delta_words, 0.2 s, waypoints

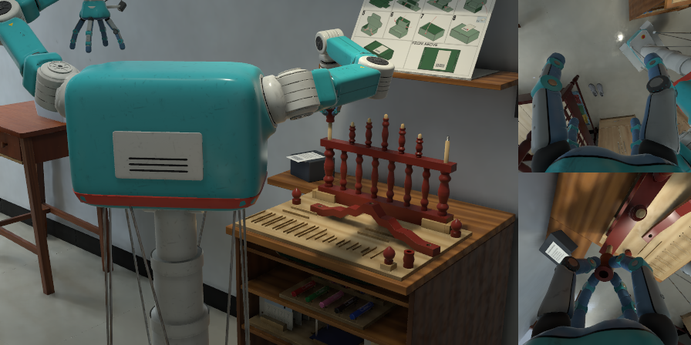R 214 451 2078, 4 99 14, -83 12 -54, 21, tips 0 -17 123, 17 0 123, 0 18 123, -17 0 123. L -463 242 2004, 0 100 0, 99 0 -11, 126, tips 0 73 123, 73 0 123, 0 -73 123, -73 0 123. Base. Camera 746, 0 30 95, 100 1 0

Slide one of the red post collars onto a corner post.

R left 1 down 39 tipleft 1 close 13t500512494i481502490m500481490r519502490 L right 0 tipaway 0 B500500500
